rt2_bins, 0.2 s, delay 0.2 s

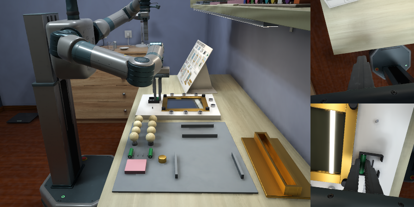R 488 -107 43, 0 -1 -100, -100 2 0, 13. L 402 340 301, 0 0 -100, 0 -100 0, 0. Base. Camera 557 -1406 512, -6 93 -36, 100 5 -3

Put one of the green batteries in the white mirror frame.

0 127 128 124 128 128 128 255 128 128 128 128 128 128 255 128 128 128
